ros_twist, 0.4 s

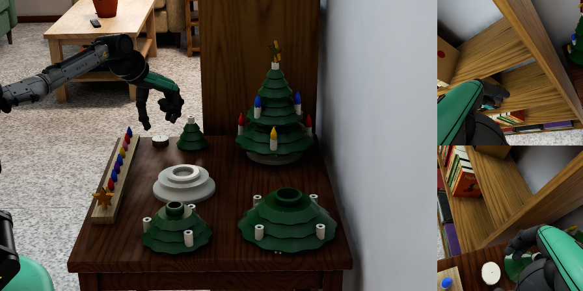R 504 -241 65, 1 0 -100, 94 34 1, 48, tips 15 15 124, 23 78 125, 6 79 125, -10 41 66, -21 39 60. L 490 -84 323, 0 0 -100, -100 0 0, 96, tips 15 12 123, 21 -106 124, 4 -106 125, -13 -107 122, -28 -104 102. Camera 169 -1526 605, 31 85 -42, 93 -36 -3

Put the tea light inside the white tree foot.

right_twist: {linear: {x: 0.001, y: -0.001, z: -0.005}, angular: {x: 0.00, y: 0.00, z: 0.00}}
right_gripper: {position: 0.048}
right_thumb: {thumb_x: 0.000, thumb_y: 0.000, thumb_z: 0.000}
right_index: {index_x: 0.000, index_y: 0.000, index_z: 0.000}
right_middle: {middle_x: 0.000, middle_y: 0.000, middle_z: 0.000}
right_ring: {ring_x: 0.000, ring_y: 0.000, ring_z: 0.000}
right_little: {little_x: 0.000, little_y: 0.000, little_z: 0.000}
left_twist: {linear: {x: -0.001, y: -0.001, z: 0.000}, angular: {x: 0.00, y: 0.00, z: 0.00}}
left_gripper: {position: 0.096}
left_thumb: {thumb_x: 0.000, thumb_y: 0.000, thumb_z: 0.000}
left_index: {index_x: 0.000, index_y: 0.000, index_z: 0.000}
left_middle: {middle_x: 0.000, middle_y: 0.000, middle_z: 0.000}
left_ring: {ring_x: 0.000, ring_y: 0.000, ring_z: 0.000}
left_little: {little_x: 0.000, little_y: 0.000, little_z: 0.000}
